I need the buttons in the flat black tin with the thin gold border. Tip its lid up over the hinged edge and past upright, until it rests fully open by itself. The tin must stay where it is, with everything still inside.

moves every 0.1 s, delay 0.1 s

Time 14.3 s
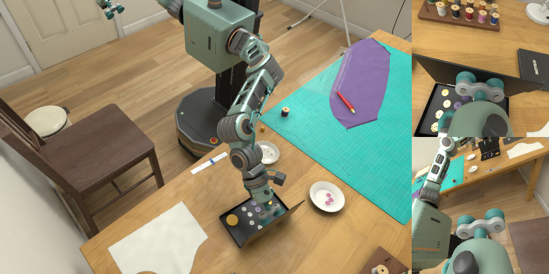C551 R416630509565551444429514431040e393620617 L547683327540566437415500447040e546640428

L505503492498500499500e498508497
L504504494
L503502495
L502501497
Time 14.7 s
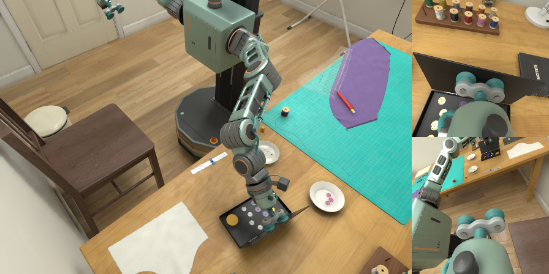C551 R416630509565551444429514431040e393620617 L549684324541565436415500447040e545642427

L500500499499500500500
L500500500
hold
hold
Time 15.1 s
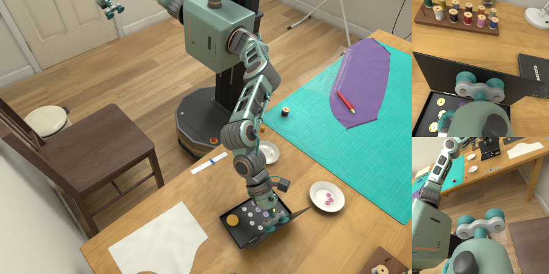C551 R416630509565551444429514431040e393620617 L549684324541564435415500447040e545643427

L499499502
L498499504
L497498506
L495496508500501500500
L490491515501502500500
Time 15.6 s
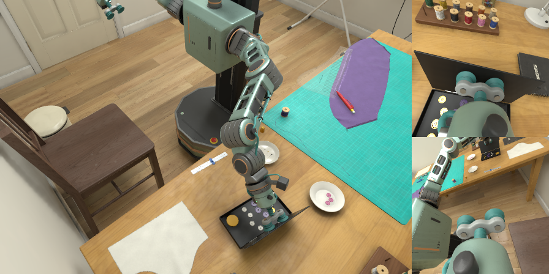C551 R416630509565551444429514431040e393620617 L548684325541564435415500447040e547641428

L486487523502504501500
L482481530504506502500
L479476535506508503500
L478474537507509503500
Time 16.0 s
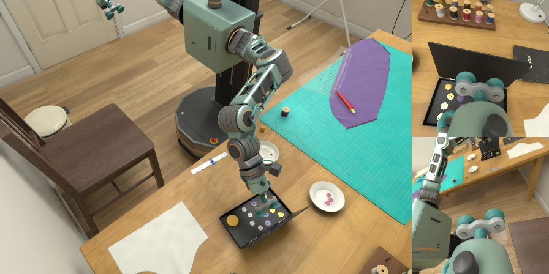C551 R416630509565551444429514431040e393620617 L541677336534567435411500454040e557631433

L478474536508509503500
L482478530508507503500e504478514
L487484521506505502500e499479513
L493491511
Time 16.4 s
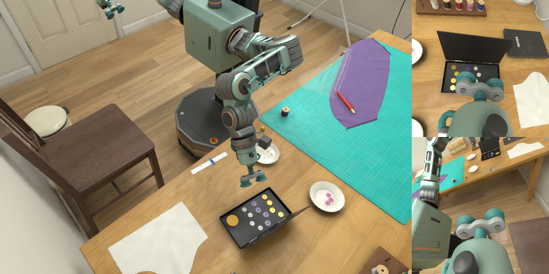C551 R416630509565551444429514431040e393620617 L532667350523575438406500465040e561622438

hold
L500501500501500500500
hold
hold
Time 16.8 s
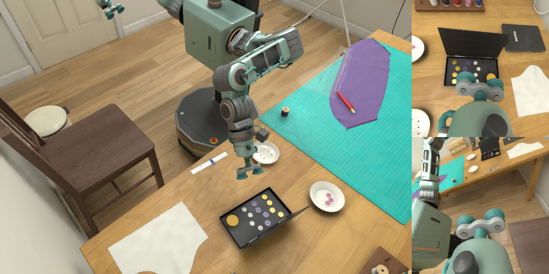C551 R416630509565551444429514431040e393620617 L531666352522576439406500466040e561621439

hold
hold
hold
hold
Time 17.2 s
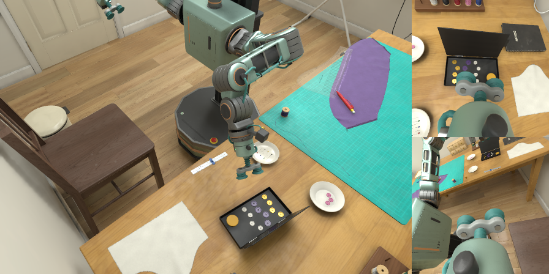C551 R416630509565551444429514431040e393620617 L531666352522576439406500466040e561621439

hold
hold
hold
hold
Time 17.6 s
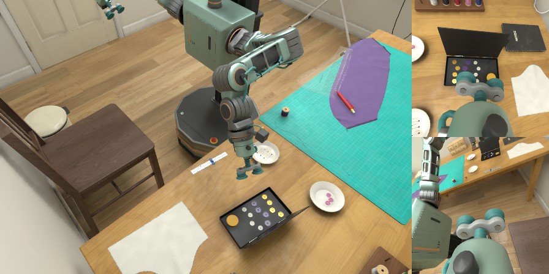C551 R416630509565551444429514431040e393620617 L531666352522576439406500466040e561621439

done
